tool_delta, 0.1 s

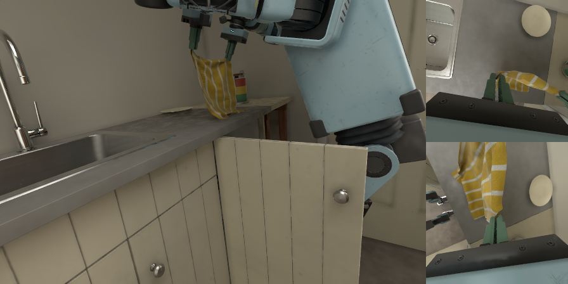R 80 -91 1066, -37 92 8, -73 -35 58, 2. L -59 -136 911, -31 92 25, 62 -1 79, 8. Base. Camera 1064, -3 26 96, 99 12 0

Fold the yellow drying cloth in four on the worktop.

R506488471497501500498 L486499467501503500498 B500500500
